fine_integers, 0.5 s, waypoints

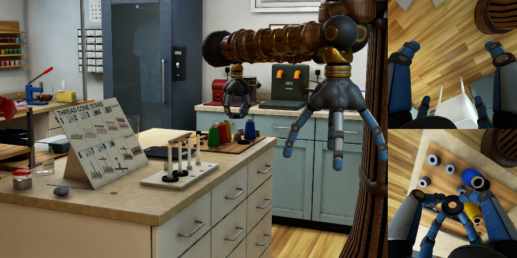R 526 -581 991, 1 0 -100, 51 86 0, 52, tips 0 -35 178, 36 0 178, 0 36 178, -35 0 178. L 149 746 1099, 0 0 -100, 0 -100 0, 195, tips 0 110 179, 110 0 179, 0 -110 179, -110 0 179. Base. Camera 248 2052 1376, 18 -97 -17, -98 -18 0
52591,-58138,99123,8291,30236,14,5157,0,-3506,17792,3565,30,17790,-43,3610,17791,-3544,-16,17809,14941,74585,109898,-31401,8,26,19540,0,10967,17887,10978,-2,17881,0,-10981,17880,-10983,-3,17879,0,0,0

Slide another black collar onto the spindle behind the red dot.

55443,-38872,102333,9383,30003,42,3661,0,-2490,17349,1947,31,17135,-39,1998,17139,-1919,-10,17152,14971,74621,109879,-31407,9,28,19540,0,10967,17887,10978,-3,17881,0,-10981,17880,-10984,-3,17878,-5,-7,-4
